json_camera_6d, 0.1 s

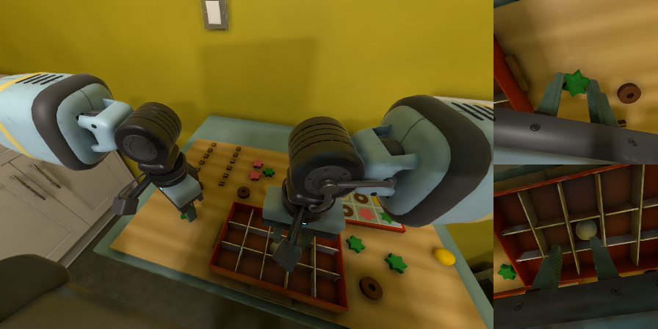R 83 143 338, 1 72 69, -97 -16 18, 37. L -138 105 400, 0 72 69, -75 -46 48, 32. Base. Head 15 44. Camera 410, 0 -72 -69
{"right": {"position": [0.083, 0.143, 0.338], "rotation": [-0.238, 0.670, -0.703, -0.971, -0.159, 0.178], "gripper": 0.037}, "left": {"position": [-0.138, 0.105, 0.400], "rotation": [-0.664, 0.517, -0.541, -0.748, -0.458, 0.480], "gripper": 0.032}, "base": [0.000, 0.000, 0.000], "head": [0.270, 0.762]}

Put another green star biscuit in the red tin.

{"right": {"position": [0.126, 0.139, 0.339], "rotation": [-0.179, 0.679, -0.712, -0.984, -0.118, 0.134], "gripper": 0.037}, "left": {"position": [-0.111, 0.091, 0.385], "rotation": [-0.589, 0.559, -0.584, -0.808, -0.407, 0.426], "gripper": 0.031}, "base": [0.000, 0.000, 0.000], "head": [0.271, 0.762]}
